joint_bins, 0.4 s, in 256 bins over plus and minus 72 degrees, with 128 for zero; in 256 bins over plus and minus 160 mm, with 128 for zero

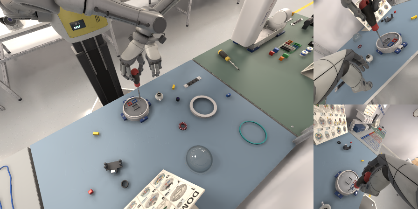R joints 113 14 -106 79 -72 98 -19, 520 47 213, 0 -1 -100, 10 -99 1, 26, tips 15 28 133, 25 69 135, 7 71 135, -11 65 132. L joints 85 67 -104 142 -148 66 -79, 432 193 94, 0 0 -100, -98 20 0, 42, tips 14 -22 134, 26 -80 135, 7 -80 135, -11 -44 71. Torso joints 780. Base. Camera 1014 -154 705, -50 31 -81, 57 82 -4

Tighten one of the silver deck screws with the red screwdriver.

134 141 132 163 88 101 83 27 128 128 128 128 128 128 128 128 128 128 128 128 128 128 128 128 128 128 128 103 128 128 128 128 128 128 128 128 128 128 128 128 128 128 128 128
